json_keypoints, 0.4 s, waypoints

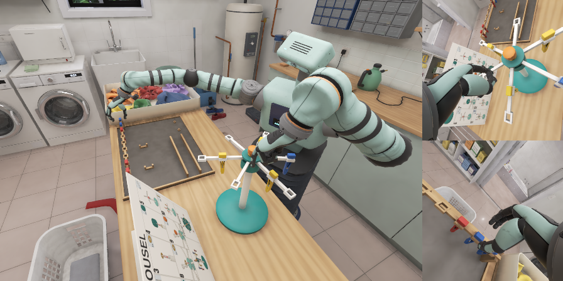R 581 -664 130, -1 -1 -100, 91 -42 0, 42, tips 13 12 105, 18 66 105, 3 67 105. L 564 123 306, -15 27 -95, -47 83 31, 0, tips 28 -65 79, 24 -92 102, 4 -34 54. Base. Camera 935 231 647, -61 -51 -60, -66 75 2
{"right": {"points": [581.7, -663.4, 249.5, 552.9, -651.0, 129.6, 609.0, -677.2, 129.4], "thumb": [13.1, 12.0, 104.5], "index": [17.7, 66.4, 105.1], "middle": [3.4, 66.7, 105.3]}, "left": {"points": [582.5, 90.5, 420.4, 559.3, 131.1, 309.4, 568.8, 114.6, 303.2], "thumb": [27.8, -65.2, 79.1], "index": [24.5, -92.2, 102.2], "middle": [4.3, -33.8, 53.9]}, "base": [0.0, 0.0, 0.000]}

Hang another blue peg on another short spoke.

{"right": {"points": [581.9, -662.4, 241.5, 556.3, -651.4, 121.6, 606.0, -674.6, 121.4], "thumb": [13.1, 18.0, 104.5], "index": [17.7, 61.4, 105.1], "middle": [3.4, 61.7, 105.3]}, "left": {"points": [582.5, 90.6, 420.4, 559.4, 131.0, 309.4, 568.8, 114.5, 303.2], "thumb": [28.3, -65.5, 80.0], "index": [24.3, -92.3, 101.6], "middle": [4.2, -33.4, 54.7]}, "base": [0.0, -0.1, 0.000]}
